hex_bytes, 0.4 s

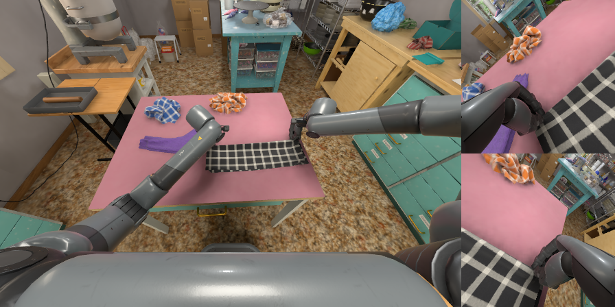R 302 557 488, 1 98 -21, -1 21 98, 0, tips 17 50 119, 24 56 124, 6 58 124, -13 53 121. L -86 559 449, 0 97 -22, 0 -22 -97, 0, tips 16 -45 121, 24 -56 124, 6 -56 124, -13 -51 121. Base. Head 0 54. Camera 701, 0 81 58, 100 0 0

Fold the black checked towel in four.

7FB7FD7EF806804808FFF7F77D182A80081C80F80081180980180D8008017FA7EA7FE7FF7F7FFF7F283481E8067E280D8007EF812800800800800800800800800
